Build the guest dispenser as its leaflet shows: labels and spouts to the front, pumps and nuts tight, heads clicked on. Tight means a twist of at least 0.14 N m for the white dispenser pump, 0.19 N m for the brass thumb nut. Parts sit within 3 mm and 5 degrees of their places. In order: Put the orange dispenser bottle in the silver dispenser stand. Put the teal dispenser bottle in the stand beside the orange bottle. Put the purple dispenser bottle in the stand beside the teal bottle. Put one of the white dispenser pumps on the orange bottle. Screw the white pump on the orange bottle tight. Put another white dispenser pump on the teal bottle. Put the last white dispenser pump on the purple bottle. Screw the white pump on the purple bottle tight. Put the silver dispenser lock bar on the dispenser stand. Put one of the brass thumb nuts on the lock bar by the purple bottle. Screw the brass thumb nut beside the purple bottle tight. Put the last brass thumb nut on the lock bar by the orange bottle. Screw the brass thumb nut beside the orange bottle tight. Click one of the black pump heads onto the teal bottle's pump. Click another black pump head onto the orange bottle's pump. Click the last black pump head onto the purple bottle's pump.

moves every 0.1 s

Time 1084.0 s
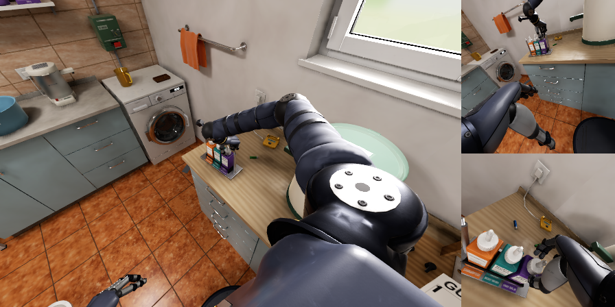C547 R497654404500600500572500569043t514518624i524576625m506575625r490541562l479539558e542566356 L434654257533594507493510401096t515512623i521394624m504394625r487393622l472396602e458626166 E456547

Rt501500500r500500502
Rr500500502
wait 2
Rr500499501
hold
R500500499
hold
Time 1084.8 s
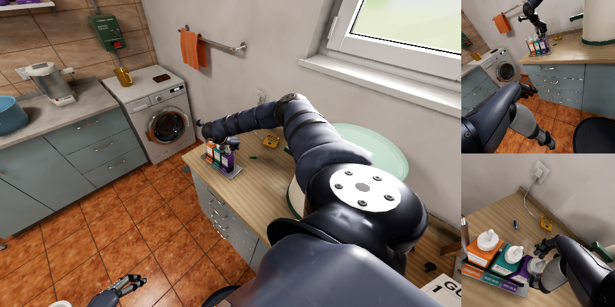C547 R497654404500600500572500569043t515518624i524576625m506576625r490540566l479539560e542566356 L434654257533594507493510401096t515512623i521394624m504394625r487393622l472396602e458626166 E456547

hold
R500500500
hold
R499495501
R498485503500499500500
R495480506500495500500e503488502
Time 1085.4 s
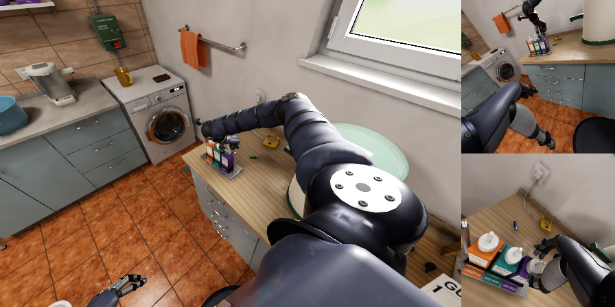C547 R496651404500600500572500570043t515518624i524576625m506576625r490540566l479539560e543564356 L434654257533594507493510401096t515512623i521394624m504394625r487393622l472396602e458626166 E456547

R489483512500490500500e498489502
R484492516500485500500
R479503517500482500500
R481509514500483500500
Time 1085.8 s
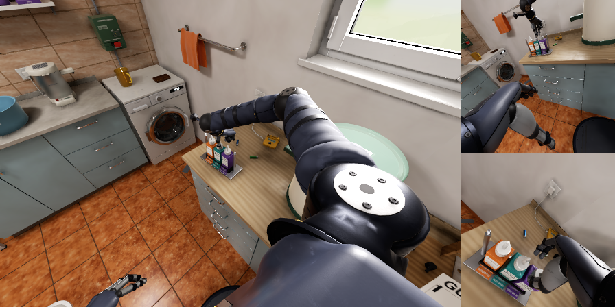C547 R490647411500600500556500583043t515518624i524576625m506576625r490540566l479539560e540562357 L434654257533594507493510401096t515512623i521394624m504394625r487393622l472396602e457626166 E456547

R488509509500487500500
R494506504501492500500
hold
hold
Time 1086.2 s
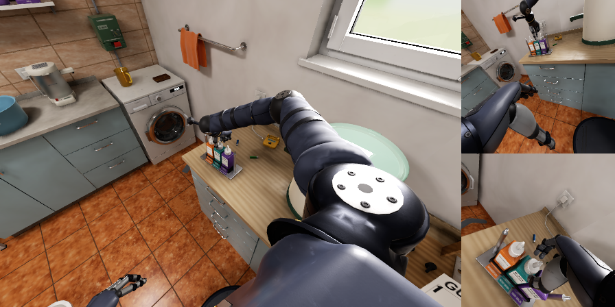C547 R486650413500600500544500590043t515518624i524576625m506576625r490540566l479539560e538564357 L434654257533594507493510401096t515512623i521394624m504394625r487393622l472396602e457626166 E456547

R500500500500500500500
hold
hold
hold
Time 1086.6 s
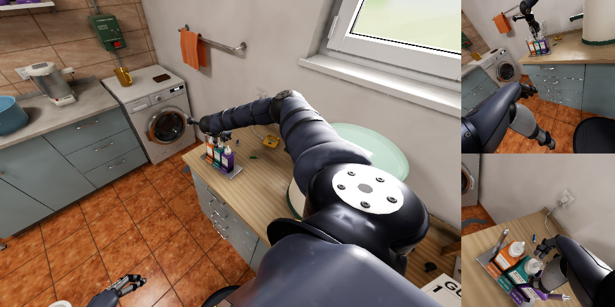C547 R486650413500600500544500590043t515518624i524576625m506576625r490540566l479539560e538564357 L434654257533594507493510401096t515512623i521394624m504394625r487393622l472396602e458626166 E456547

hold
R500507499
R499513499
R499509500
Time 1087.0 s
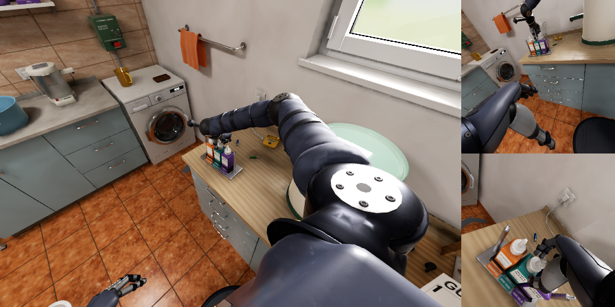C547 R486654413500600500544500590043t515518624i524576625m506576625r490540566l479539560e537565357 L434654257533594507493510401096t515512623i521394624m504394625r487393622l472396602e457626166 E456547

R499502500
hold
hold
Rt500504500i500496500m500496500
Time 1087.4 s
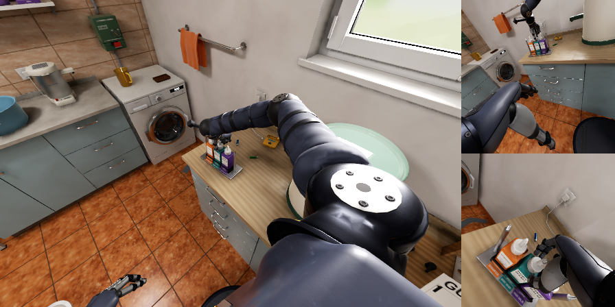C547 R486654413500600500544500590043t515518624i524576625m506576625r490540566l479539560e537566356 L434654257533594507493510401096t515512623i521394624m504394625r487393622l472396602e457626166 E456547

Rt500511500i500489500m500488500
Rt500511500i500489500m500488500
Rt500510501m500495500
R500500500t501502500i499499500m500498499
Rt501512496i498495498m500494497r500500498l500501498
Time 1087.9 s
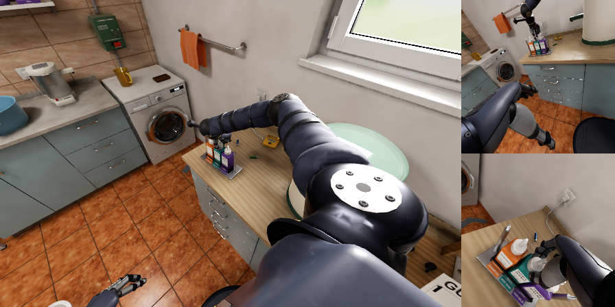C547 R486654413500600500544500590027t515525625i524567626m506567626r490540566l479539560e537566357 L434654257533594507493510401096t515512623i521394624m504394625r487393622l472396602e457626166 E456547

Rt502521493i498490497m499489495r500500497l501500497
Rt502524492i498488496m499488495r500500497l501500497
Rt502524492i499487496m500487495r500500497l501500497
Rr500500497
